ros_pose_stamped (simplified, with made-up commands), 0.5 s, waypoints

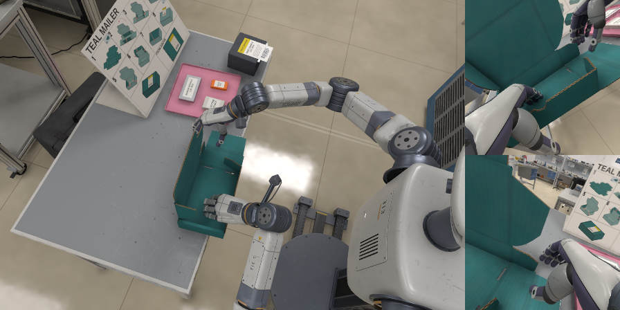R 602 -211 38, 3 35 -94, 100 6 6, 52, tips 15 13 124, 21 80 125, 4 80 125, -13 81 122, -28 83 109. L 478 -22 12, 12 -14 -98, -99 0 -12, 92, tips 15 6 124, 21 -100 126, 4 -101 125, -12 -101 122, -28 -99 105. Base. Camera 435 288 994, 7 -44 -89, -95 -30 7
right_pose: {position: {x: 0.6022, y: -0.2106, z: 0.0377}, orientation: {x: -0.671, y: -0.720, z: -0.141, w: 0.108}}
right_gripper: {position: 0.0518}
right_thumb: {thumb_x: 0.0154, thumb_y: 0.0134, thumb_z: 0.1243}
right_index: {index_x: 0.0207, index_y: 0.0802, index_z: 0.1255}
right_middle: {middle_x: 0.0041, middle_y: 0.0804, middle_z: 0.1254}
right_ring: {ring_x: -0.0126, ring_y: 0.0811, ring_z: 0.1217}
right_little: {little_x: -0.0278, little_y: 0.0833, little_z: 0.1091}
left_pose: {position: {x: 0.4780, y: -0.0221, z: 0.0116}, orientation: {x: 0.700, y: -0.708, z: 0.094, w: 0.005}}
left_gripper: {position: 0.0920}
left_thumb: {thumb_x: 0.0151, thumb_y: 0.0064, thumb_z: 0.1240}
left_index: {index_x: 0.0211, index_y: -0.1004, index_z: 0.1258}
left_middle: {middle_x: 0.0041, middle_y: -0.1008, middle_z: 0.1246}
left_ring: {ring_x: -0.0121, ring_y: -0.1008, ring_z: 0.1219}
left_little: {little_x: -0.0277, little_y: -0.0988, little_z: 0.1052}
base: {forward: 0.0000, left: 0.0000, turn_left: 0.000}

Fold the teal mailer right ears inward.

right_pose: {position: {x: 0.5558, y: -0.1821, z: 0.0369}, orientation: {x: -0.672, y: -0.719, z: -0.141, w: 0.108}}
right_gripper: {position: 0.0520}
right_thumb: {thumb_x: 0.0152, thumb_y: 0.0136, thumb_z: 0.1243}
right_index: {index_x: 0.0207, index_y: 0.0801, index_z: 0.1255}
right_middle: {middle_x: 0.0041, middle_y: 0.0807, middle_z: 0.1253}
right_ring: {ring_x: -0.0126, ring_y: 0.0809, ring_z: 0.1217}
right_little: {little_x: -0.0277, little_y: 0.0831, little_z: 0.1091}
left_pose: {position: {x: 0.4776, y: -0.0219, z: -0.0013}, orientation: {x: 0.700, y: -0.709, z: 0.075, w: 0.025}}
left_gripper: {position: 0.0906}
left_thumb: {thumb_x: 0.0151, thumb_y: 0.0065, thumb_z: 0.1240}
left_index: {index_x: 0.0211, index_y: -0.1003, index_z: 0.1258}
left_middle: {middle_x: 0.0031, middle_y: -0.0968, middle_z: 0.1276}
left_ring: {ring_x: -0.0121, ring_y: -0.1009, ring_z: 0.1219}
left_little: {little_x: -0.0279, little_y: -0.1005, little_z: 0.1049}
